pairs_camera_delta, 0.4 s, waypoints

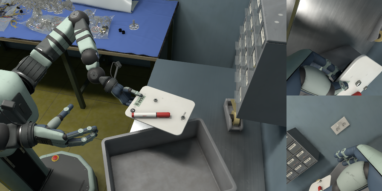R -161 59 612, 69 -50 53, 72 57 -40, 81, tips 13 -10 103, 18 89 104, 3 90 105, -11 90 102. L -9 11 917, 85 17 -50, -24 -72 -65, 9, tips 13 -24 105, 16 -45 106, 5 -46 105, -10 -45 102. Camera 863, -5 -68 -73

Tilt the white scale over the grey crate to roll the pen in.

R: position x=+0 y=+0 z=+0 rotation rx=+0.0 ry=+0.0 rz=-0.1 | L: position x=-7 y=+35 z=-34 rotation rx=-1.0 ry=+2.0 rz=+1.2 grip=-9 thumb thumb_x=+3 thumb_y=-33 thumb_z=-15 index index_x=+0 index_y=+20 index_z=-10 middle middle_x=-1 middle_y=+11 middle_z=-5 ring ring_x=+0 ring_y=+4 ring_z=-2
